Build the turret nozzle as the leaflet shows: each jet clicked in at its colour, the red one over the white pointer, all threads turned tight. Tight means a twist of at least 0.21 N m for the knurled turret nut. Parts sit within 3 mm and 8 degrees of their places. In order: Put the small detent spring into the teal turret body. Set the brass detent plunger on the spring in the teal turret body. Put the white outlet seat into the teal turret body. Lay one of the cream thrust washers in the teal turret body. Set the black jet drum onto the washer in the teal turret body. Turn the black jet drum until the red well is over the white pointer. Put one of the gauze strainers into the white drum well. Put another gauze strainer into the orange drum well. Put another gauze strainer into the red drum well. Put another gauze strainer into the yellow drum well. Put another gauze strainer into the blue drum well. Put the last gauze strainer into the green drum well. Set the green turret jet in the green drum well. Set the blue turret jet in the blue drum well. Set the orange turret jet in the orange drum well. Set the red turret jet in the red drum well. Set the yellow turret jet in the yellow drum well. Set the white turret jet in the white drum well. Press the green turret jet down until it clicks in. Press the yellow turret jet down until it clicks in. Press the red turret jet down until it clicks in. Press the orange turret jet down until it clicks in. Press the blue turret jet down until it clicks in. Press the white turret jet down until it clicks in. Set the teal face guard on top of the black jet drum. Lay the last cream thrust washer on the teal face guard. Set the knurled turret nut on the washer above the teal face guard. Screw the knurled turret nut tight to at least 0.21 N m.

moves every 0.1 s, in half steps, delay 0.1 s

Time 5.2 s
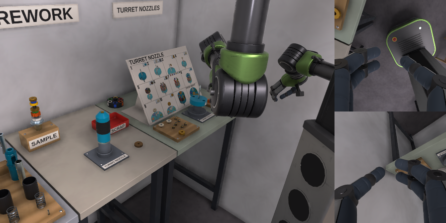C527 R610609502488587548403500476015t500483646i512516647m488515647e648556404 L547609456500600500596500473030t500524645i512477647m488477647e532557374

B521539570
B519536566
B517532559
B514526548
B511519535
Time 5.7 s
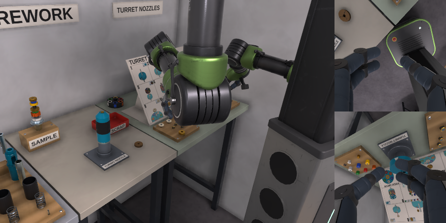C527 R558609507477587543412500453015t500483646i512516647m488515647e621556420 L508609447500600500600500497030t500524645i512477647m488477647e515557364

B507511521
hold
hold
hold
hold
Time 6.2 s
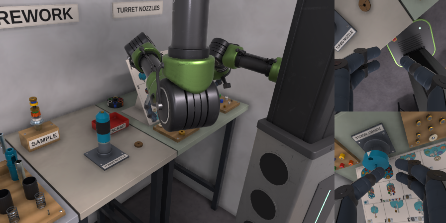C527 R547609506475587542415500448015t500483646i512516647m488515647e616556422 L501609444500600500600500503030t500524645i512477647m488477647e512557362

hold
hold
hold
hold
hold
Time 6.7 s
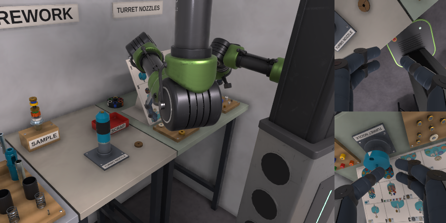C527 R547609506475587542415500448015t500483646i512516647m488515647e616556423 L500609444500600500600500503030t500524645i512477647m488477647e512557362

hold
E489500
E464501
E431503
E400504
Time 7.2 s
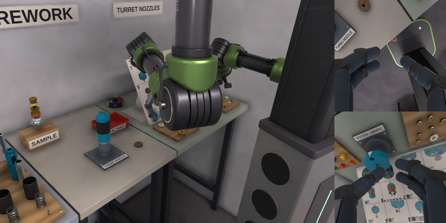C527 R547609506474587542415500448015t500483646i512516647m488515647e616556423 L501609444500600500600500502030t500524645i512477647m488477647e512557362

E377505
E367505
E372505
E392504
E424503
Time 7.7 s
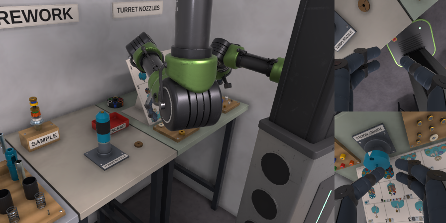C527 R547609506474587542415500448015t500483646i512516647m488515647e616556423 L501609444500600500600500502030t500524645i512477647m488477647e512557362

hold
hold
hold
hold
hold
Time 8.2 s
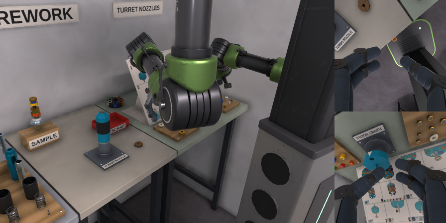C527 R547609506475587542415500448015t500483646i512516647m488515647e616556423 L501609444500600500600500502030t500524645i512477647m488477647e512557362

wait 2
R512500514496498497500
R524500533493494495500
R542506559485490491500
R557512578482486488500
R566518592478484486500
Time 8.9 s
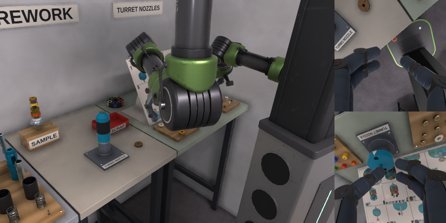C527 R552610513476590536417500444015t500483646i512516647m488515647e611557423 L501609444500600500600500502030t500524645i512477647m488477647e512557362

R573520599477482483500
R574520603477482481500
R574522603479482480500
R575522601479482480500
R575522601479482480500
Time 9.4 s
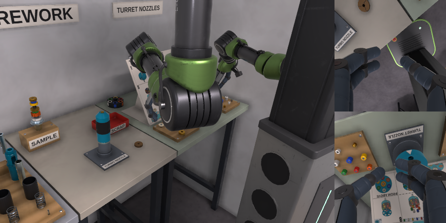C527 R566614533483597518424499435015t500483646i512516647m488515647e601558434 L501609444500600500600500503030t500524645i512477647m488477647e512557362

R571520597479482480500
R566518592481484480500
R554514573487488483500
R539510552490490486500
R522504526
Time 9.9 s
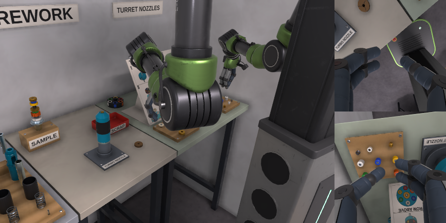C527 R581619555497600501434499425015t500483646i512516647m488515647e594554459 L501609444500600500600500502030t500524645i512477647m488477647e512557362

R510500510
hold
hold
hold
hold
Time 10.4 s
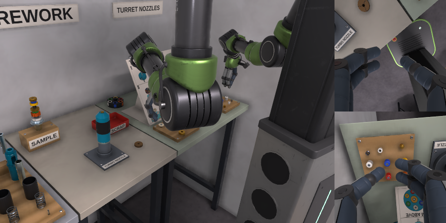C527 R583620557500600500435500424015t500483646i512516647m488515647e594553461 L501609444500600500600500502030t500524645i512477647m488477647e512557362

hold
R498498500
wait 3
L500500498
R500508498e500510500 L500510498e500510502
R500524498e500524500 L500524498e500526502
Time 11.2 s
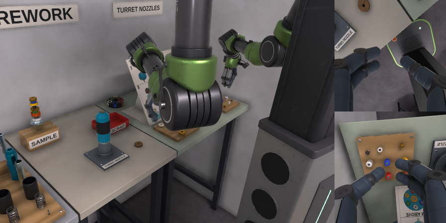C527 R583620557500600500435500424015t500483646i512516647m488515647e594553461 L501609444500600500600500502030t500524645i512477647m488477647e512557362

R500536498e500538500 L500536498e500538502
R500536498e500540500 L500536498e500540502
R498524498e500528500 L500524498e500528502
hold
hold
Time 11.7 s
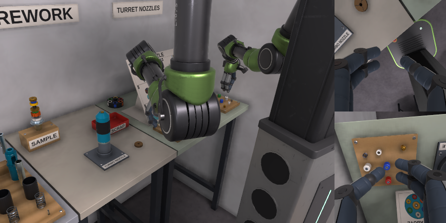C527 R583626557500600500435500424015t500483646i512516647m488515647e594560461 L501615444500600500600500502030t500524645i512477647m488477647e512563362

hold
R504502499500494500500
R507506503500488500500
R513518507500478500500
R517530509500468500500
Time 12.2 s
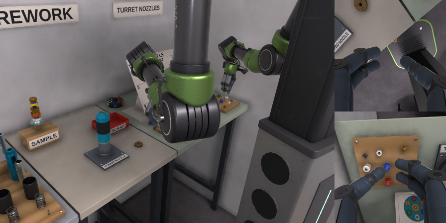C527 R584628558500600500440500420015t500483646i512516647m488515647e594560461 L501616444500600500600500502030t500524645i512477647m488477647e512564362

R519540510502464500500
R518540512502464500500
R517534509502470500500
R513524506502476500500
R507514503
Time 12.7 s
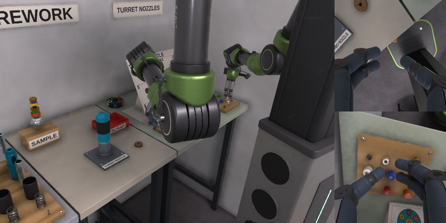C527 R587636560500600500460500408015t500483646i512516647m488515647e596560461 L501616444500600500600500502030t500524645i512477647m488477647e512564362

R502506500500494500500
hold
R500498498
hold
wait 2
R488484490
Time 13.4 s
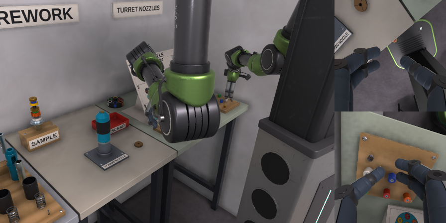C527 R588637561500600500464500407015t500483646i512516647m488515647e596560462 L501616444500600500600500502030t500524645i512477647m488477647e512564362

R471470480
R449456470
R436448462
R438452462
R451462470
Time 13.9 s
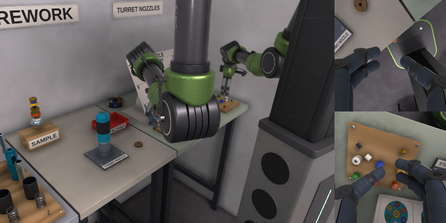C527 R578629555500600500464500407015t500483646i512516647m488515647e595562456 L501616444500600500600500502030t500524645i512477647m488477647e512564362

R471478482
R487488492
hold
hold
hold
